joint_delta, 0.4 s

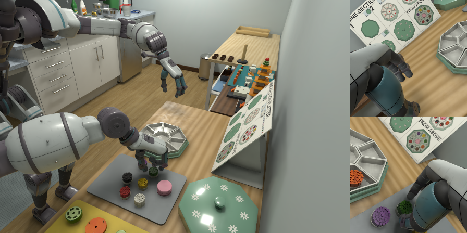R joints 92 40 -71 99 -127 60 -151, 801 -76 50, 0 1 -100, 87 50 1, 22, tips 21 28 153, 22 87 155, 9 54 93. L joints 79 74 -52 119 60 -63 36, 677 357 136, -1 0 -100, -98 17 1, 59, tips 21 -18 153, 33 -98 154, 9 -98 154. Torso joints 402. Base. Camera 1072 -577 647, -31 78 -55, 92 39 5

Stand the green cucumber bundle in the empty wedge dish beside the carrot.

R496498498497493496505481t500507499i501492499m500500497 L500500500500500500500501t500500500i500500500m500500500 B500500500
